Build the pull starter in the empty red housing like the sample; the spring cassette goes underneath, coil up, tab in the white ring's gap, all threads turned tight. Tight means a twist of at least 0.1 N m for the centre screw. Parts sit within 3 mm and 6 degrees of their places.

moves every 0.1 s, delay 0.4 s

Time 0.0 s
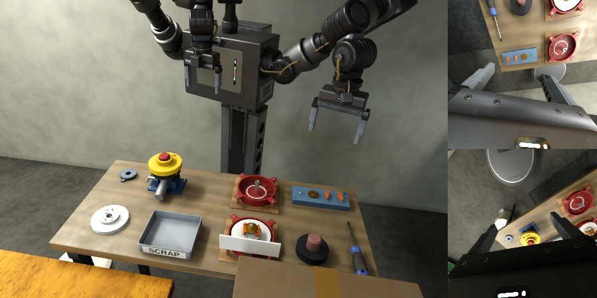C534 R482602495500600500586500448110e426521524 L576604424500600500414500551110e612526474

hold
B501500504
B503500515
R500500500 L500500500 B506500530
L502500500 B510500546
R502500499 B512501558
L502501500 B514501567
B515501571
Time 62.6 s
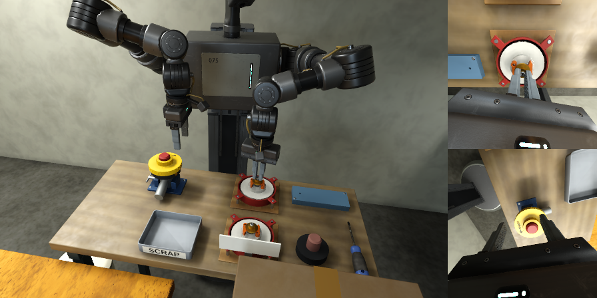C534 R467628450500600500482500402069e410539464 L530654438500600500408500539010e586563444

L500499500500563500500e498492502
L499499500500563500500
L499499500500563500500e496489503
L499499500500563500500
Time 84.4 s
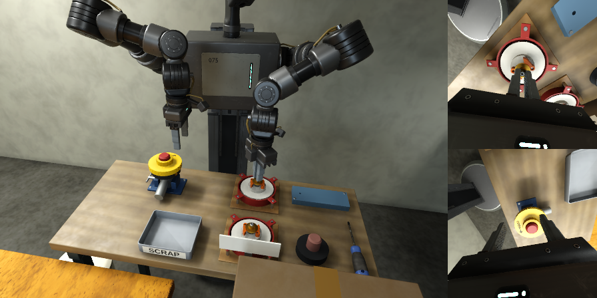C534 R467628450500600500481500402069e410539464 L529654438500600500536500407010e580550448

L500499500500564500500
L500500500499561500500
L500500500500551500500
L500500500500538500500
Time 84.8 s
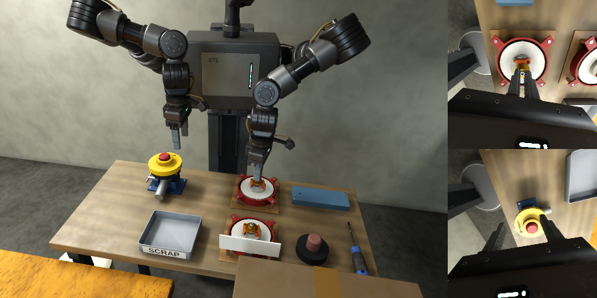C534 R467628450500600500482500402069e410539464 L529654438500600500453500412010e578546450

L500500500500521500500
hold
hold
hold
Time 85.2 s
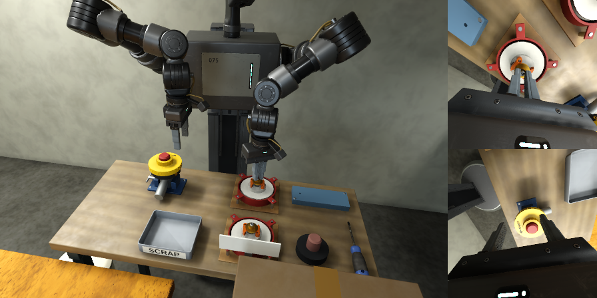C534 R467628450500600500482500402069e410539464 L529654438500600500404500473010e577546450

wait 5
L500501500500498500510
L500501500500493500508
L500500500500475500500
L500499500500456500500
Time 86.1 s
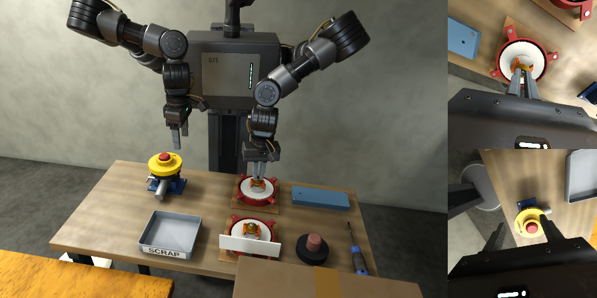C534 R467628450500600500482500402069e410539464 L529654438500600500400500491009e577545450

L500500500500444500500e504506497
L500501501500442500500
L500500500500442500500
L500500500500442500500
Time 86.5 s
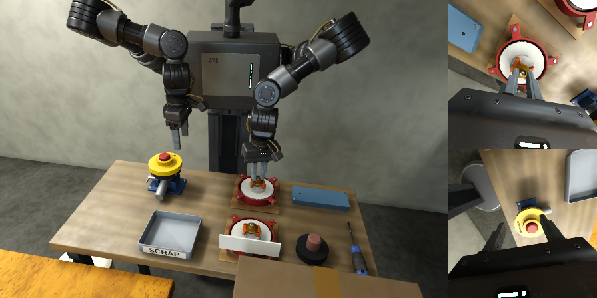C534 R467628450500600500481500402069e410539464 L529654438500600500404500471017e577546450

L500500500500441500500e504506498
L500500500500441500500
L500500500500442500500
L500500501500442501500
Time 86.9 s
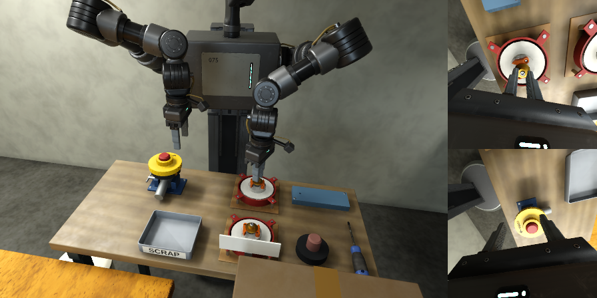C534 R467628450500600500481500402069e410539464 L529655438500600500454500411017e579549448

L500500501500442501500e504506498
L500500500500443500483
L500500500501454500500
L500500500501468500500
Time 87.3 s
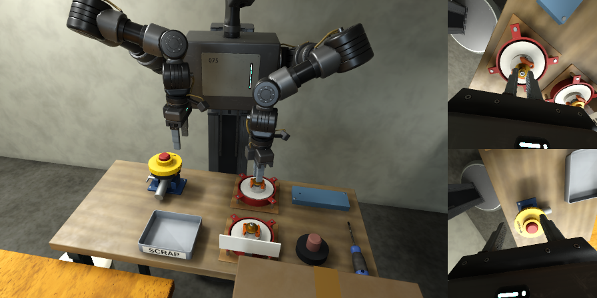C534 R467628450500600500482500402069e410539464 L529655438500600500531500405017e581552447

L500500500500485500500
L500500501500500500500
L500500501500523500500
L500500501500544500500e496491503
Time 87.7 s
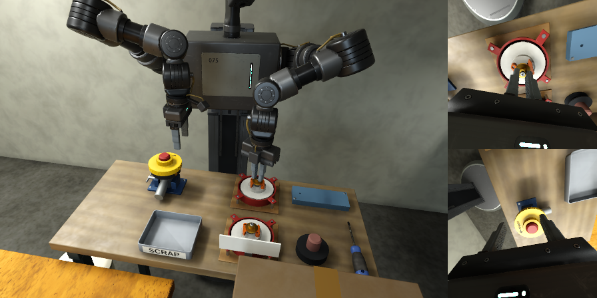C534 R467628450500600500481500402069e410539464 L529655438500600500585500447010e582554447

L500500500499556500500
L499500500499558500500
L499500500500558500500
L500500501500558500500
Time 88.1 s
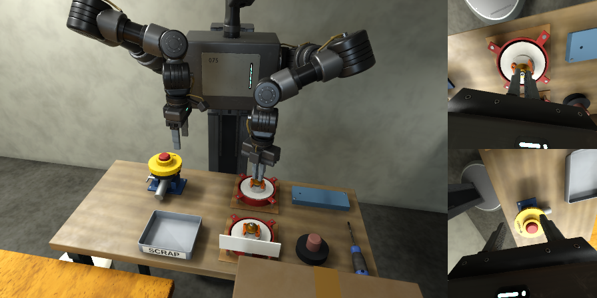C534 R467628450500600500482500402069e410539464 L530655438500600500579500439010e583555446

L500500501500557500500e495492503
L500500500500558500500
L500500500500558499500
L500500500500558500500
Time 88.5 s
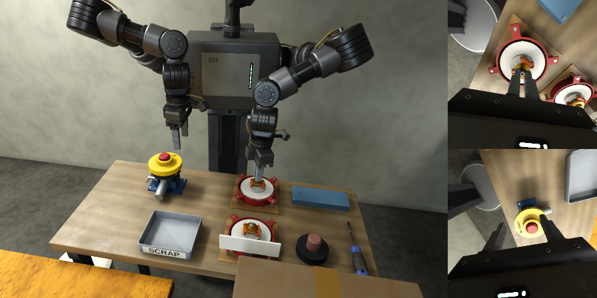C534 R467628450500600500482500402069e410539464 L529655438500600500512500401010e581552448

L501500500500557500500
L500500500500556500500e495491504
L500500500499548500500
L500500500500536500500
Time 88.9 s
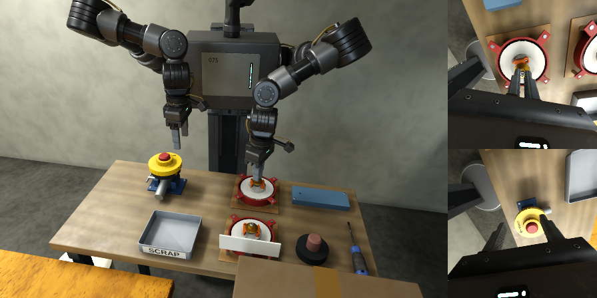C534 R467628450500600500481500402069e410539464 L529655438500600500438500421010e579549449

L500500499500521500500
L500500499
hold
hold
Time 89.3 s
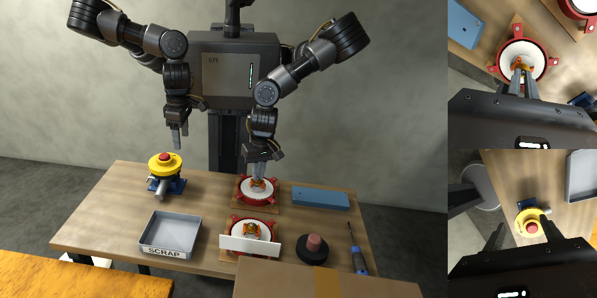C534 R467628450500600500482500402069e410539464 L529655438500600500402500480010e577546450

L500500499500500500511
hold
hold
hold
L500495501500500500508
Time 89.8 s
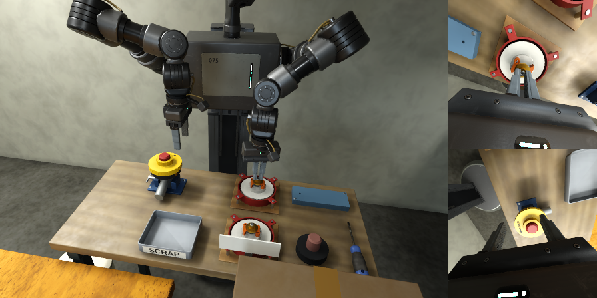C534 R467628450500600500482500402069e410539464 L529655438500600500400500492009e577545450

L500486501
L501473501500500500523
L503460503
L507453507500500500537e513465523
